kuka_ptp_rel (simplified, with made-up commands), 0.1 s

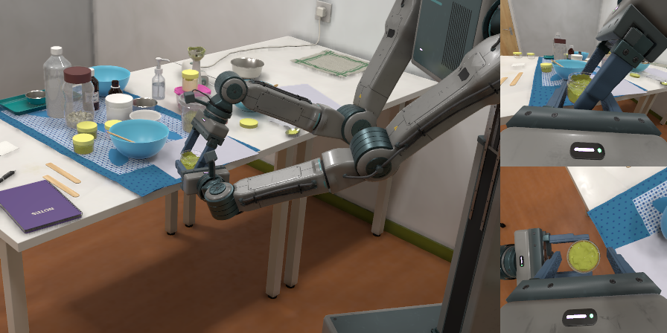R joints 24 -9 88 -4 -85 -10, 694 -153 100, 45 9 -89, 19 -98 0, 87. L joints 39 -15 30 87 -67 68, 696 -154 88, 19 -98 0, -98 -19 0, 58. Torso joints 781. Camera 969 1436 873, -23 -87 -44, -97 23 6

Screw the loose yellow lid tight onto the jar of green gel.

R: PTP_REL {A1 -0.06, A2 -0.04, A3 0.50, A4 -0.03, A5 -0.43, A6 -0.04}
L: GRIP(47.7)
